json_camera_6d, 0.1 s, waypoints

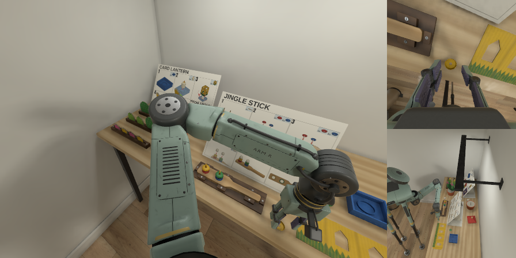R 273 277 459, 0 78 63, 96 16 -21, 45. Base. Camera 545, 0 -78 -62
{"arm": {"position": [0.273, 0.277, 0.459], "rotation": [0.263, -0.605, 0.751, 0.965, 0.163, -0.206], "gripper": 0.045}, "base": [0.000, 0.000, 0.000]}

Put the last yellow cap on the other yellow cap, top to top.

{"arm": {"position": [0.273, 0.281, 0.464], "rotation": [0.263, -0.608, 0.749, 0.965, 0.166, -0.204], "gripper": 0.045}, "base": [0.000, 0.000, 0.000]}
